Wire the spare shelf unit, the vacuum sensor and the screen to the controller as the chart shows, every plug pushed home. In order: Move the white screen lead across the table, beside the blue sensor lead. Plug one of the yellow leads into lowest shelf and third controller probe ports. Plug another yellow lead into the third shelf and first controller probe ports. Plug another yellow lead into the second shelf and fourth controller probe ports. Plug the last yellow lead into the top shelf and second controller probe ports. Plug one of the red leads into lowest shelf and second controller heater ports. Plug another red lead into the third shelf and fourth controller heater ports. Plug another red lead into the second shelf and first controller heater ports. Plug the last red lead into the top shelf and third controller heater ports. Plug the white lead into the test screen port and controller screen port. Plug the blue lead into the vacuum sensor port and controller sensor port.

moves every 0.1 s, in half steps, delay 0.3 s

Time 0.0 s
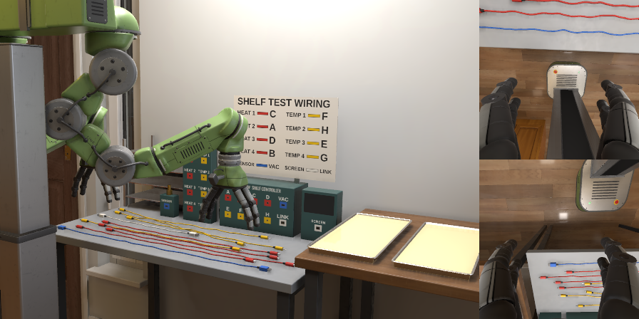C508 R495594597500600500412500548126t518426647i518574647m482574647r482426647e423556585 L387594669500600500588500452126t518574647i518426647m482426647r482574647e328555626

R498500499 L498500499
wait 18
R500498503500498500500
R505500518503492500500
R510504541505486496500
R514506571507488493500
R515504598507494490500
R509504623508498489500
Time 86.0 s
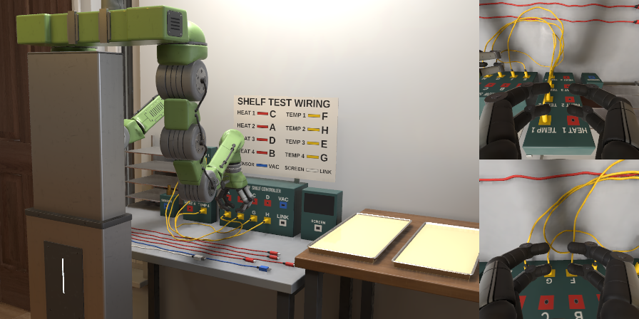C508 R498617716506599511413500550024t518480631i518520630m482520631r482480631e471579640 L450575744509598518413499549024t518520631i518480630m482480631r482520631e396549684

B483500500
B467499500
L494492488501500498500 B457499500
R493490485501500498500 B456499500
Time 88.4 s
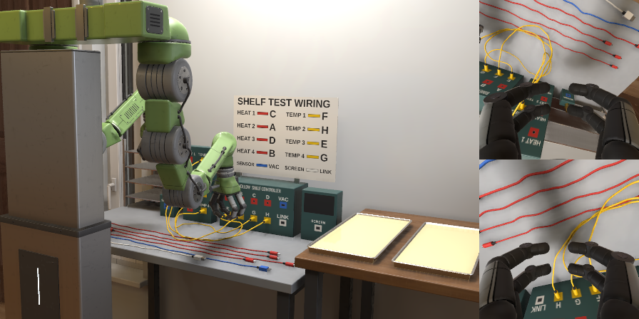C508 R494618693507600505436500577025t518480631i518520631m482521631r482480631e462579622 L424574732510598519401508510026t518521631i518479631m482479631r482521631e380552666

R522504479498544503500 L434520525499446494500e482514497
R522504479498544503500m500501500 L436534526499448494500t500501500m500499500r500501500e484518499
R523504482499544502500 L442560523495448497500
R523508482499544502500 L450582519493450500500
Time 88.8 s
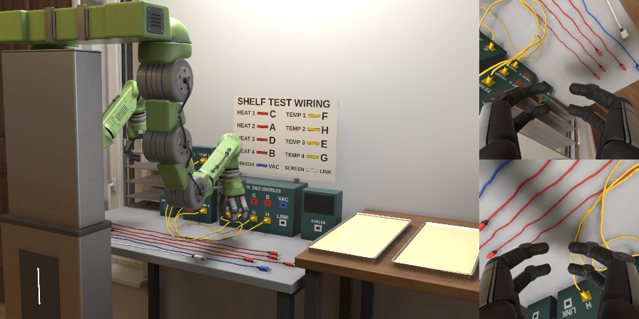C508 R499619690506600502464500593026t518479630i518521631m482521631r482479631e464580621 L411576738508597522405514472027t518521631i518479631m482479631r482521631e376555666

R525508481500544503500 L462598513489456502500
R525512478499544504500i500501500r500499500 L471608507487464501500
R526514477500544503500 L476612503487468501500
R526520474500544503500 L477612501487468501500
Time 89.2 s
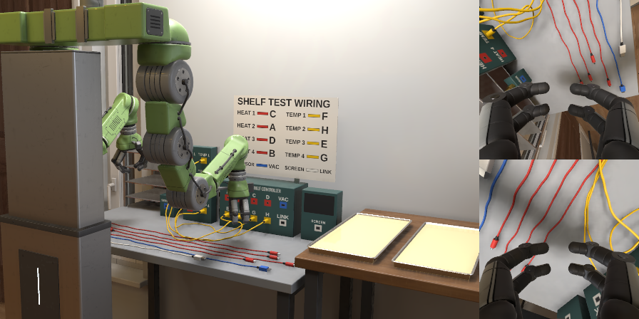C508 R503621686505600500490500600027t518479630i518521631m482522631r482479631e465581621 L401589742503598519418513444027t518522630i518479631m482478631r482522631e374561666

R525528468500544503500e505502493 L477612501488468499500e495530504
R527538465500544503500e499502480 L476610503487470498500
R522542464502540501500 L479600502488472496500
R520540468502532501500 L482584502491476496500
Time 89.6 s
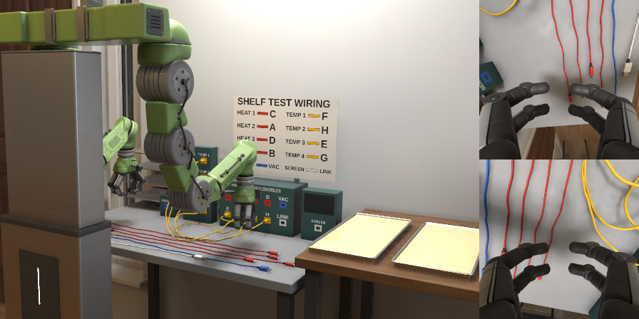C508 R508624682502600499522500598027t518479630i518522631m482522631r482478631e467582620 L396612743499600509434506425028t518522630i518479631m482478631r482522631e374570667

R513528478502520501500 L488554499497486498500
R506514487502510501500 L494524498498494499500
R502504494 L497506498500498500500
L498502499
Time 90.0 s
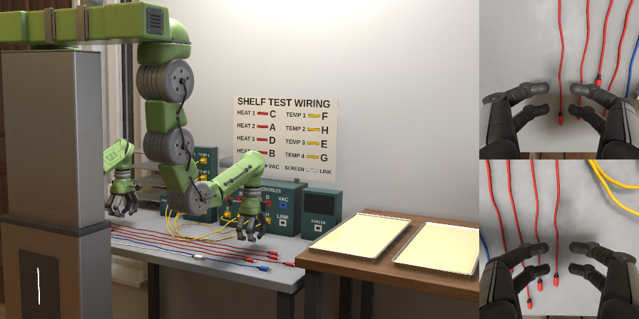C508 R513633675500600499547501588028t518479631i518522631m482522631r482478631e466583616 L392632744500600500450500413028t518522630i518479631m482478631r482522631e373574669

hold
hold
hold
R520506485498502499500i500499500m500499500r500501500 L478504511496500502500t500499500i500501500m500501500r500499500
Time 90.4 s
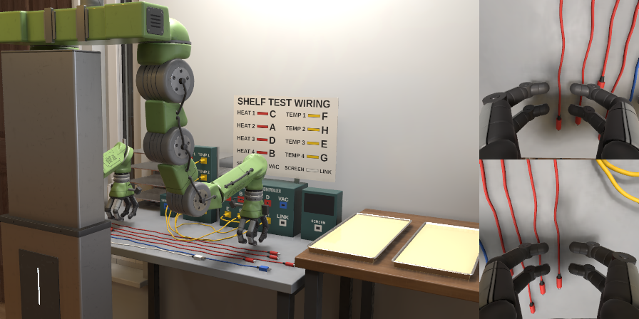C508 R513634675500600500549500587028t518479631i518522631m482522631r482478631e466583615 L391634744500600500451500413028t518522630i518479631m482478631r482522631e372575669

R542512471497502500500t500503499i500495498m500495498r500505498 L455510522491500506500t500496499i500505498m500505498r500495498
R553516466496502502500t500502500i500498500m500498500r500502500 L443512529488502506500t500497500i500502500m500502500r500498500
R551514469496502502500t500502499i500497499m500497499r500503499 L448514525491502506500t500498499i500503499m500503499r500497499
R533518477t500505498i500493497m500493497r500507497 L463516518495500504500t500496498i500507497m500507497r500493497
R517518485t500499500i500499500m500499500r500501500 L479518510498500503500t500501500i500501500m500501500r500499500
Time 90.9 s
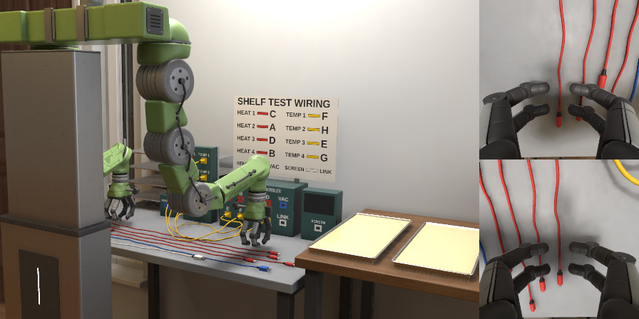C508 R519636671499600499550502587024t518480630i518520630m482519630r482480630e469583615 L386636747497600495451495413023t518520630i518481630m482480630r482520630e372574675

R505518493t500502499i500495498m500495498r500505498 L492518501t500498500i500505499m500505499r500495499
R502514497t500499502i500503502m500503502r500497502 L498516499t500501502i500497502m500497502r500503502
Ri500502502 L500508497500500500500
R498502499 L500502500
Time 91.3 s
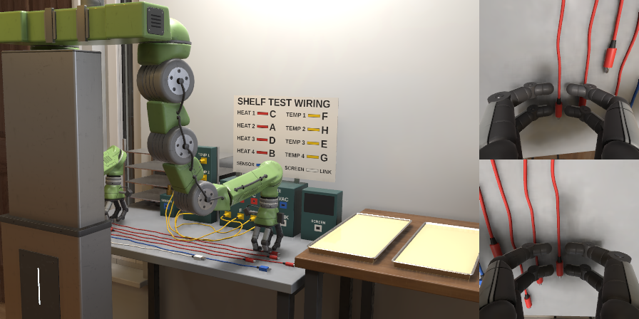C508 R525639667498600497550504586016t518483629i518515628m482515628r482485628e471582615 L379639750495600491451490414016t518517629i518485628m482485628r482515628e371573679

R498502499r500498502 Lr500502501
Rt500504500i500498500m500498500r500502501 Lt500496500i500502501m500502501r500498501
Rt500506499i500495500m500496500r500505500 Lt500494500i500504501m500504501r500496501
Rt500505500 Lr500495500
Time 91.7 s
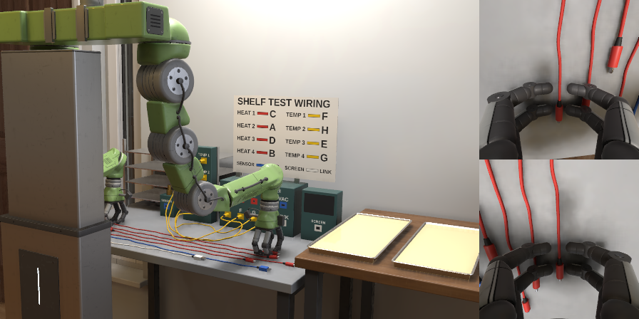C508 R525641667499600497550503586019t518482631i518517630m482517630r482482630e471582615 L379641750495599491451490414019t518518631i518483630m482483630r482518630e371573680

Rt500504500i500496500m500496500r500505500 Lt500496500i500505500m500505500r500495500
Ri500496500m500496500r500505500 Lt500497500i500505501m500505501r500495500
Rt500503500i500496500m500496500r500504500 Lt500497500r500495500
Rt500503500i500496500m500501500r500499500 Lt500497499i500505500m500499500r500500499
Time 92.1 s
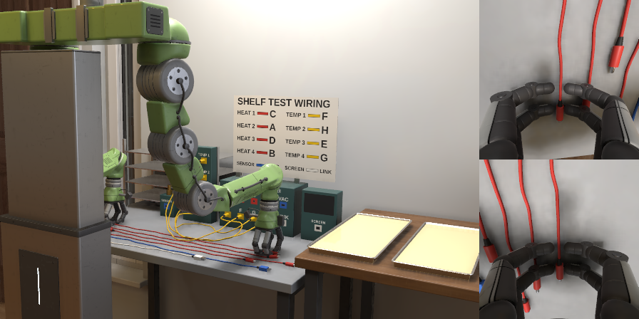C508 R525641667499600497550503586011t518487630i518514630m482515630r482486630e471582615 L379641751495599491451490414010t518513631i518486630m482486630r482515631e371573680

Rt500504500i500496501m500501500 Lt500496500i500505500r500500499
Rt500504500i500496501 Lt500496500i500505500
Rt500504500i500495500 Lt500496500i500505500
R500502497t500505499i500495500 Lt500500499i500501499r500499499
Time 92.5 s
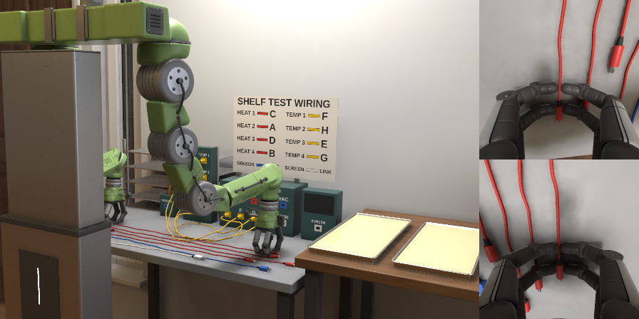C508 R525641667499600497550503586002t518491631i518509630m482513630r482488631e471582615 L379641751495599491451490414001t518509630i518492631m482488631r482513631e371573680

Rt500502498i500497498m500498499r500502499 Lt500496496i500507495m500507497r500493496
Rt500505495i500491494m500492496r500508496 Lt500493494i500512492m500512494r500488493
Rt500509493i500486491m500487493r500513493 Lt500490494i500516490m500515492r500485492
Rt500510493i500485490m500486492r500514492
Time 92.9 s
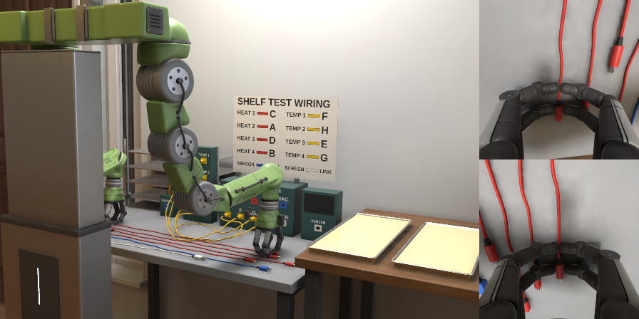C508 R525641667499600497550503586000t518493632i518508632m482514630r482487630e471582615 L379641751495600491451490414000t518508632i518493632m482487630r482513631e371573680

Rm500487493r500513493 Li500514491r500487493
hold
L500500497
Li500515490
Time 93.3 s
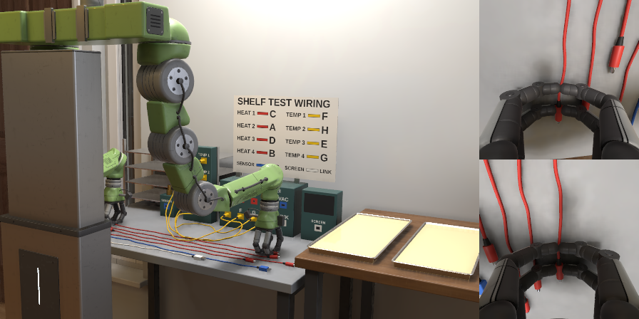C508 R525641667499600497550503586000t518493631i518507630m482511629r482489629e471582615 L379641750495599491451490414000t518507631i518494631m482489630r482510629e371573680

hold
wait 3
R498498499 L500498497
R498488499500498500500 L500488497500502500500
R497474500501494498500 L501474498503506500500
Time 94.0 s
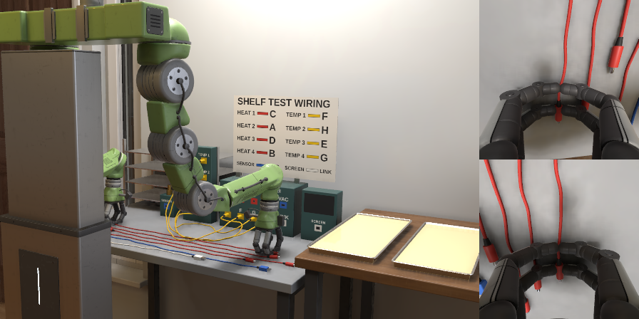C508 R525641667499600497550503586000t518493631i518507630m482511629r482489629e471582615 L379641750495599491451490414000t518507631i518494631m482489630r482510630e371573680

R489456502500478497500 L507456493506524499500
R480448508500458497500 L516450487506542499500
R471446528500448497500 L536454484506552499500
R466452549498446496500 L556464486507552500500
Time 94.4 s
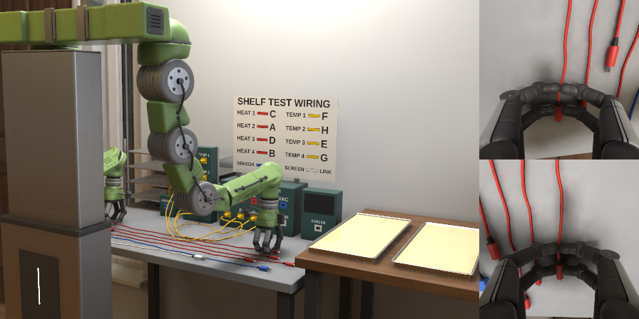C508 R525639668499600497549503587000t518493631i518507630m482511629r482489629e471582615 L379639750495600492449490414000t518507631i518494631m482489630r482510630e371573679

R462456569499446494500 L576474489507554497500
R461458577501444496500 L588480493507554497500
R457460582502444497500 L592484494505554496500
R454462580501446498500 L592486494506554495500
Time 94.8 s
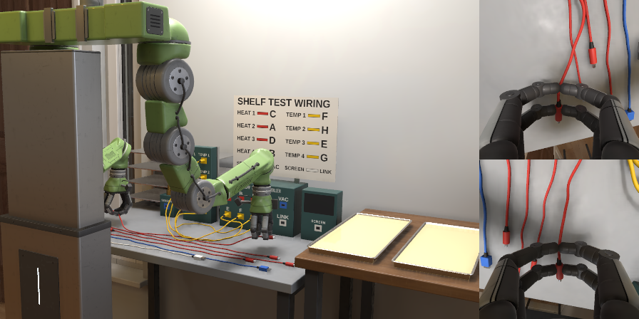C508 R520628673503600497518503598000t518493631i518507630m482511629r482489629e469581617 L386630748494600499424494435000t518507631i518494631m482489630r482510630e373572674

R447466575502446497500 L592488494506554495500
R444468573504446498500 L592492494506552495500
R440470573504446498500 L592496494506552492500
R440472573504446498500 L591502495504554491500
